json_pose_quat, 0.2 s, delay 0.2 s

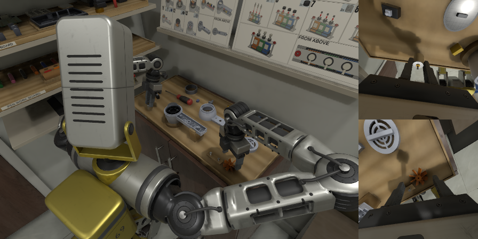R 347 -197 67, 0 0 -100, -56 -83 0, 72. L 456 291 64, -33 11 -94, -33 -94 0, 27. Base. Camera -109 -347 683, 58 47 -67, 56 -82 -9
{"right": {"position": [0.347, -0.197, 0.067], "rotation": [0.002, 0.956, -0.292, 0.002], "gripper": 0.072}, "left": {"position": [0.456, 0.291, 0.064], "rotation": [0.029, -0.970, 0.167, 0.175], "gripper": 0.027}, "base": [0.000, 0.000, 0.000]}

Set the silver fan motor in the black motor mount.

{"left": {"position": [0.452, 0.231, 0.116], "rotation": [-0.005, -0.984, -0.027, 0.177], "gripper": 0.021}}
